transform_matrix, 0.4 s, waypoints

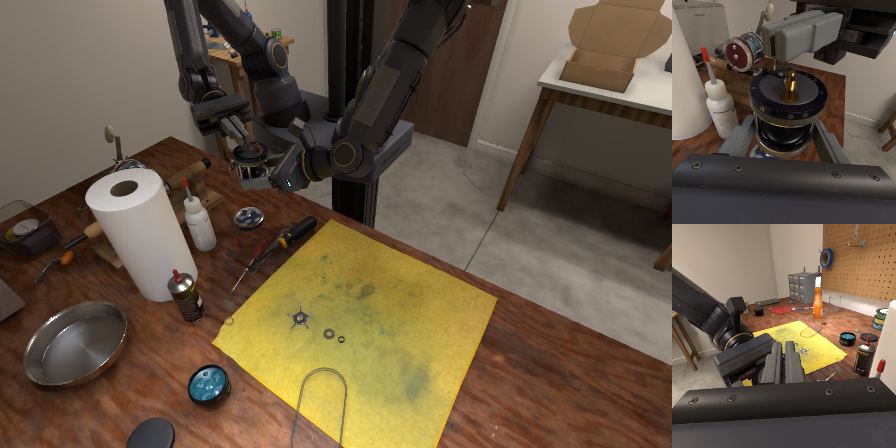R 470 116 216, 35 93 -10, 93 -36 -2, 3. L 459 124 126, 30 -89 -34, -95 -32 0, 69. Base. Camera 898 632 594, -60 -41 -69, -56 83 0
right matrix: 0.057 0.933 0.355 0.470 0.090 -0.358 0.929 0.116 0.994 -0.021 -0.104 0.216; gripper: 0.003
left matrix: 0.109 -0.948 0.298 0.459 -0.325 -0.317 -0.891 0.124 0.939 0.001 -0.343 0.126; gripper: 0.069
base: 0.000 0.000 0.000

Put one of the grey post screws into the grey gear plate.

right matrix: 0.057 0.933 0.357 0.483 0.089 -0.361 0.928 0.127 0.994 -0.021 -0.104 0.207; gripper: 0.005
left matrix: 0.108 -0.948 0.298 0.459 -0.323 -0.317 -0.892 0.124 0.940 0.000 -0.341 0.127; gripper: 0.059
